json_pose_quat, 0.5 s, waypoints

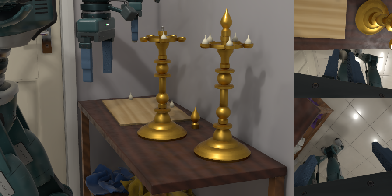R 301 -389 1020, 0 0 -100, -33 -94 0, 110. L 408 233 1040, 1 0 -100, 1 -100 0, 17. Base. Camera 341 -1462 1199, 6 97 -22, 100 -7 0
{"right": {"position": [0.301, -0.389, 1.020], "rotation": [0.002, -0.986, 0.168, -0.002], "gripper": 0.110}, "left": {"position": [0.408, 0.233, 1.040], "rotation": [0.001, -1.000, -0.004, -0.006], "gripper": 0.017}, "base": [0.000, 0.000, 0.000]}

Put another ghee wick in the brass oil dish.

{"left": {"position": [0.402, 0.141, 1.090], "rotation": [0.001, -1.000, -0.002, -0.001], "gripper": 0.014}}
